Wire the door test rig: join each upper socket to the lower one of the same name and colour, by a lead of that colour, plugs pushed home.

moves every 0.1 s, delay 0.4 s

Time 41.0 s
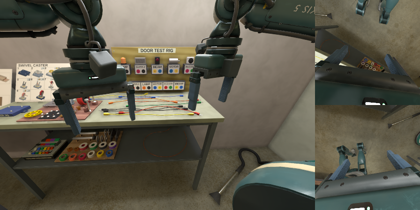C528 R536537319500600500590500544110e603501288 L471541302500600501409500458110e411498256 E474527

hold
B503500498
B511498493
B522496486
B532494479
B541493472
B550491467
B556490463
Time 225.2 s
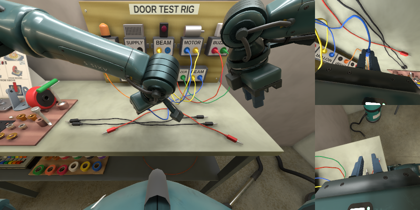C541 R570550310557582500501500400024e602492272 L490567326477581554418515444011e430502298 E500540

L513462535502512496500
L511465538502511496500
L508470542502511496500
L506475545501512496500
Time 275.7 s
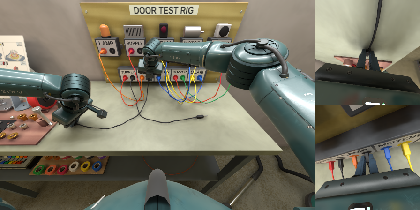C541 R488571389485581557599517501011e552522309 L416582320444582515474500403011e385512276 E500540

R502492493 L509463518502516499500e499489488
R503484485500502500500 L509464518502517499500e500490489
R504483473500507499500 L509464518502516499500e499492491
R503487461500512498500 L509464518502516498500
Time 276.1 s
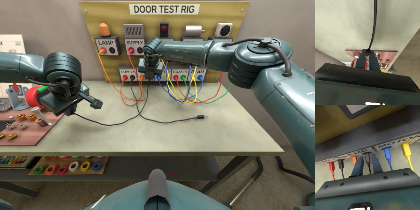C541 R488571389485581557598518501024e553522308 L418570322447582523462502408011e384508271 E500540

R502493455500517498500 L509465519502516499500
R501498454499519497500 L510466521502516499500
R501502454499519497500 L511468523501516498500
R503503454499519498500 L512470525501516498500
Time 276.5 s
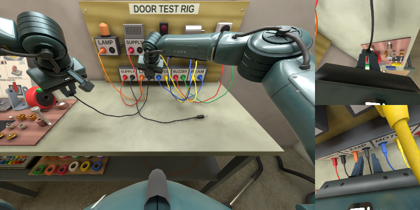C541 R489566384486581558598518499024e556516306 L422554329456582537441505420011e384504266 E500540

R509503455499519498500 L514474528502516498500
R516503458498519498500e495484491 L515478531502516498500e510494510
R524503462498519498500e502486491 L517485534501516498500e512496513
R531502467498519498500 L518491535501516498500e512500516
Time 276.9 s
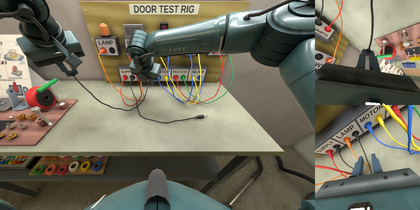C541 R489564362506581558595514471024e555506302 L427537339470582549421508439011e385502265 E500540

R538502474498519498500 L518498537501516498500e511504518
R541502479498519498500 L517502537502516498500e511506520
R543501484497519498500 L515506534501515498500e511508519
R544501488497519498500 L513507531501514498500e511508518
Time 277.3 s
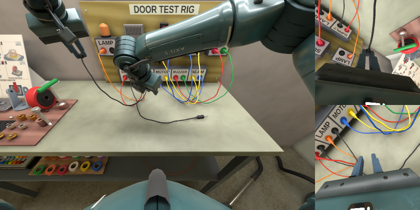C541 R495565346522581554585511449024e554500298 L432528351484582555411511457011e389500270 E500540

R545500490498519498500 L510508528501512498500
R545500491498519499500 L507508524501510499500
R545501491497519499500 L504509518500507499500
R544503491497518499500 L502508514500504499500
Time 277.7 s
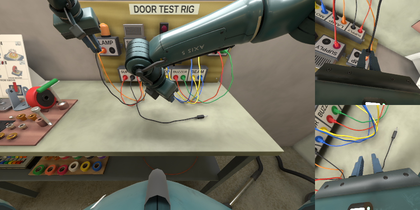C541 R514565334540582542565507425024e562497296 L441527368502581558403515482011e395502279 E500540

R538507492498516499500 L501506510
R529511494498513499500e515503497 L501504507500501500500
R516513497499509499500 L500502504
R505512499500505500500 L500501501
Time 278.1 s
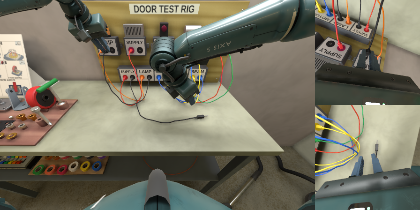C541 R533566330551582526541503409024e573496294 L444531379512581558401517497011e398506285 E500540

R501508500
hold
hold
hold
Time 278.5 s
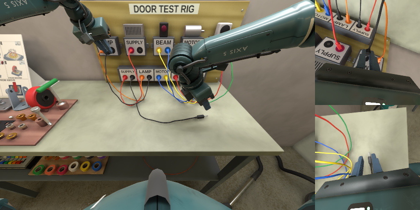C541 R546570327556582513522500403024e580498293 L445533382514581557402517500011e400507288 E500540

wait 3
L500499498
L500498497
hold
hold
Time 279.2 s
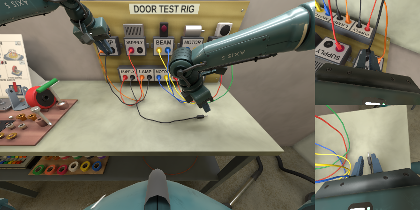C541 R547572327556582512521500402024e580499293 L445533382514581557402517500011e400507288 E500540

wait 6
R498507500 L500500502
R497515499500501500500 L500501504501501500500
R497520499 L500501504
R498521500500501500500 L500501504
